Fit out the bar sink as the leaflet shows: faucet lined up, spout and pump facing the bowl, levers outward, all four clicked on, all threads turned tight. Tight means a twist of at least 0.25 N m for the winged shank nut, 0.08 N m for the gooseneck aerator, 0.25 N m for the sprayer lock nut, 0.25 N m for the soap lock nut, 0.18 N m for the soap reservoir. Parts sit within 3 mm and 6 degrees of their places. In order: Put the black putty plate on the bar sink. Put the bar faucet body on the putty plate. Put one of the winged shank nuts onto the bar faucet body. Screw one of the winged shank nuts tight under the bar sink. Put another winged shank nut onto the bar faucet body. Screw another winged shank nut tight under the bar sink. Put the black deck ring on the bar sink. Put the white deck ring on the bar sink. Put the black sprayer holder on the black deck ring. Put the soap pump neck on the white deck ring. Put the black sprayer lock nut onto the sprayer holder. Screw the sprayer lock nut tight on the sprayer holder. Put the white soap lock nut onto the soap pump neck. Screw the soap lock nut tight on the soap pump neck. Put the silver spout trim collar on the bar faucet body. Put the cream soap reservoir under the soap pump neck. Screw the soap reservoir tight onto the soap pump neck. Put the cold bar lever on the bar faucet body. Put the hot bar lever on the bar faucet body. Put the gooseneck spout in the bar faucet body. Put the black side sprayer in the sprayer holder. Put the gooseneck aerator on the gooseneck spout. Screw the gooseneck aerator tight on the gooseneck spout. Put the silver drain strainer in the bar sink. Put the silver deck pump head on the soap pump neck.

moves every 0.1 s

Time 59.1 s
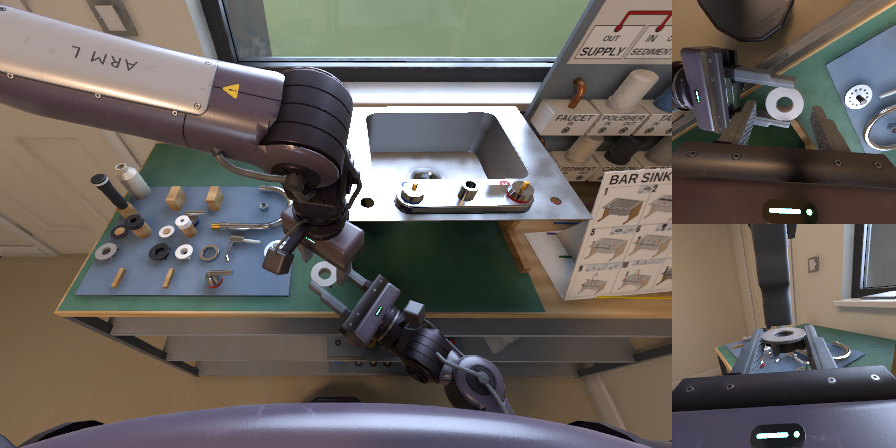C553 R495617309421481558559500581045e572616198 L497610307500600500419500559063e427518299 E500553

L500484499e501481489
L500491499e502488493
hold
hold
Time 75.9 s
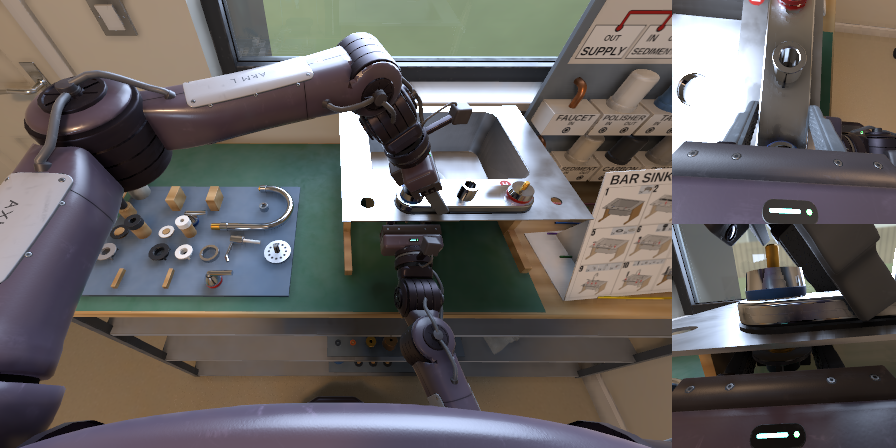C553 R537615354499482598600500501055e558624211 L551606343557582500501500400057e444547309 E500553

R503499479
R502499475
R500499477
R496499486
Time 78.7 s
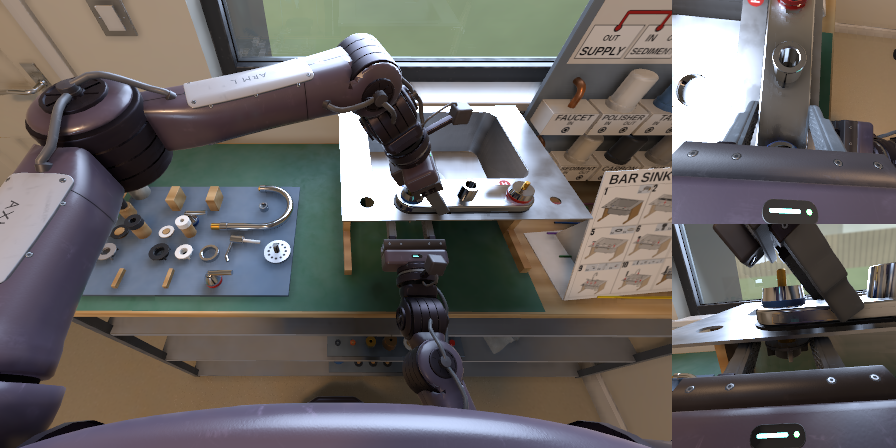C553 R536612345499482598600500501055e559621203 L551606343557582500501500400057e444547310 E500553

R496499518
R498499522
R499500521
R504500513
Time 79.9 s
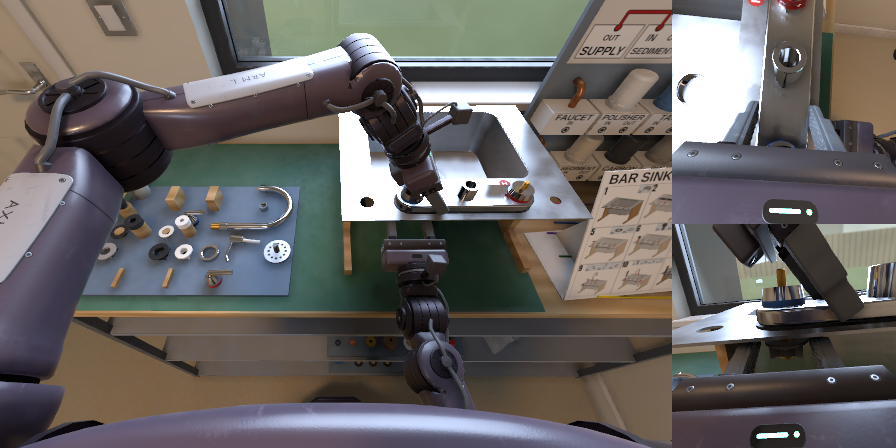C553 R537612345499482598600500501055e558621203 L551606343557582501501500400057e444547310 E500553

R497499518
R497499523
R500500521
R504500512
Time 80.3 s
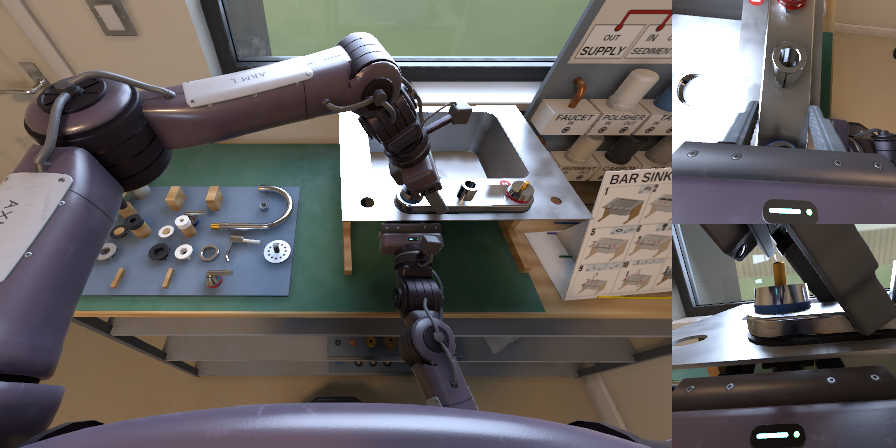C553 R537612354499482598600500501055e556624211 L551606343557582500501500400057e444547310 E500553

R508499501
R507498489
R504499480
R503499475
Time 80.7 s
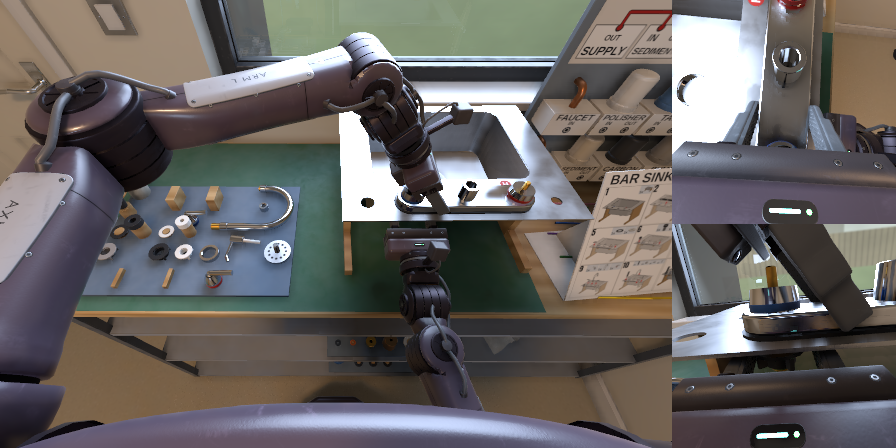C553 R538612349499483598600500501056e558623207 L552606342557582500501500400057e444547309 E500553

R501499476
R496500485
R490500496
R491500509
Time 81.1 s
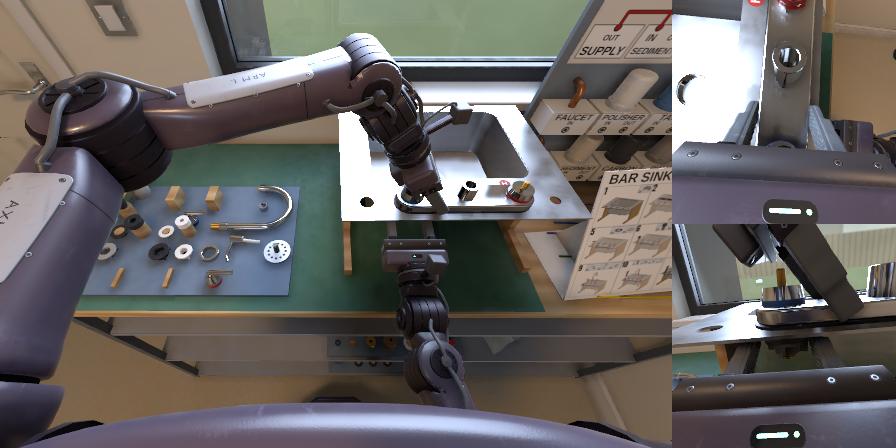C553 R537612344499482598600500501055e558620203 L551606343557582501501500400057e444547310 E500553

R496499518
R498499522
R498499521
R499499513
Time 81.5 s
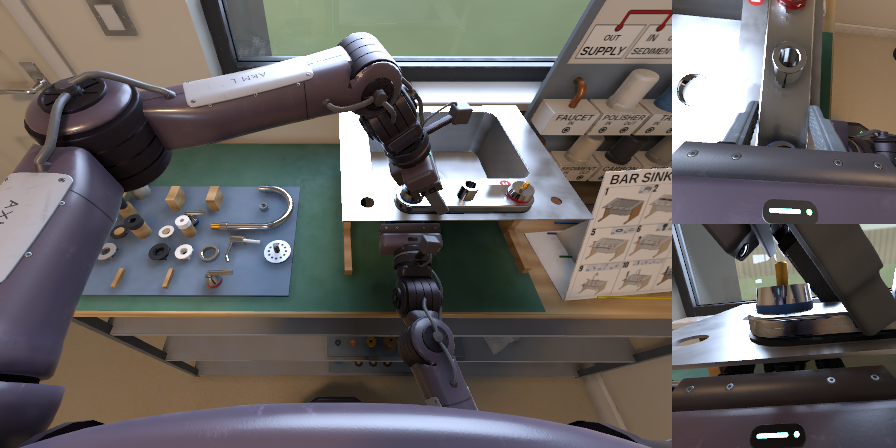C553 R536612354499482598600500501055e556624211 L551606343557582500501500400057e444547310 E500553

hold
hold
hold
R504499498
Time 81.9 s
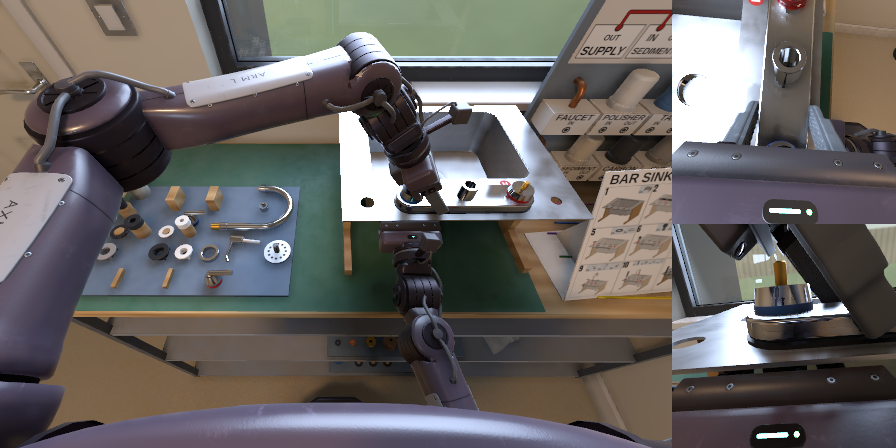C553 R536612354499482598600500501055e556624212 L551606343557582500501500400057e444547310 E500553

R509499497
R508500489
R503500480
R503499475
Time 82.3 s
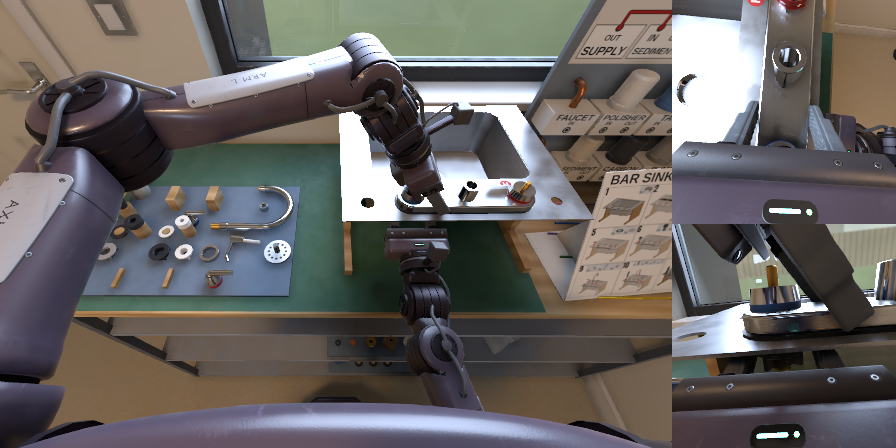C553 R539612349499483598600500501055e558623207 L552606342557582500501500400057e444547309 E500553

R501499476
R495499485
R491499496
R492500509
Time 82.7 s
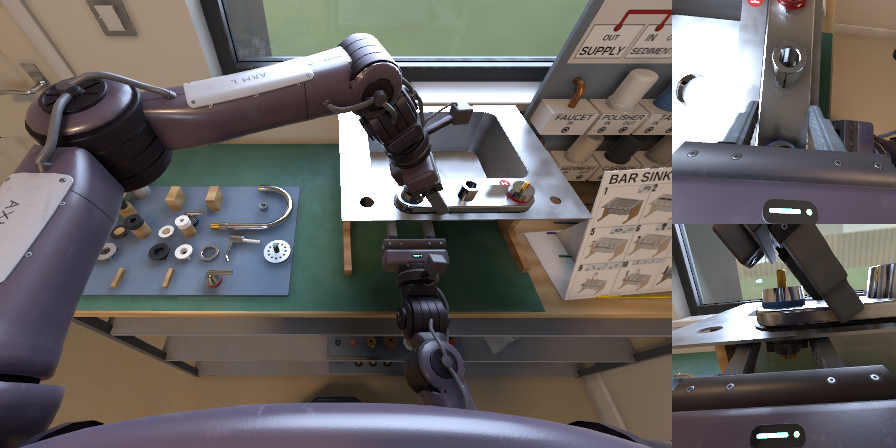C553 R537612344499482598600500501055e558620203 L551606343557582501501500400057e444547310 E500553

R496500519
R498500523
R499499521
R503499512
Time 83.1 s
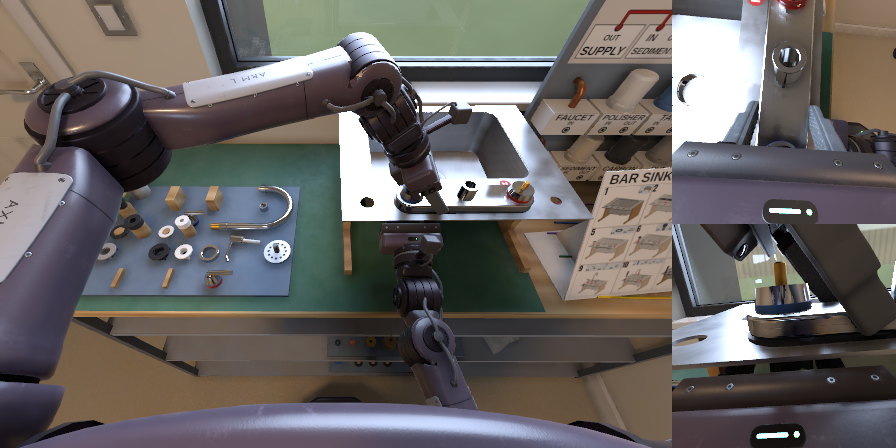C553 R536612354499482598600500501055e556624211 L551606343557582500501500400057e444547310 E500553

R509499501
R507499489
R503499479
R502499475
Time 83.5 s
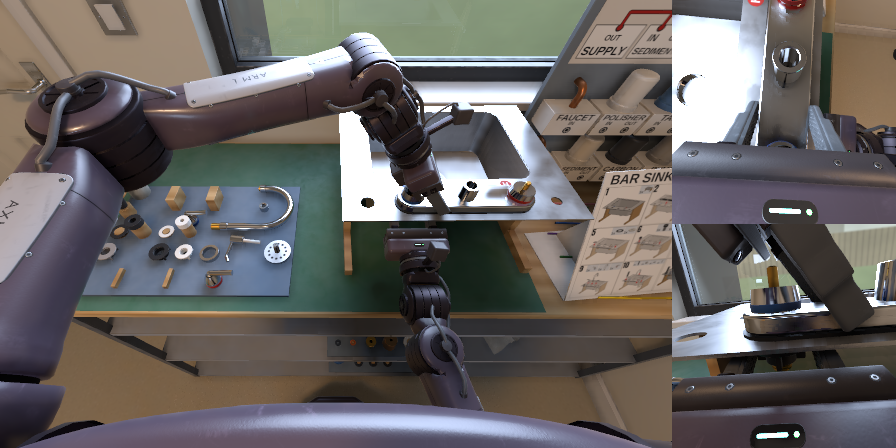C553 R539612349499483598600500501055e558623207 L552606342557582500501500400057e444547309 E500553

R502500477
R495500485
R491499496
R491499509
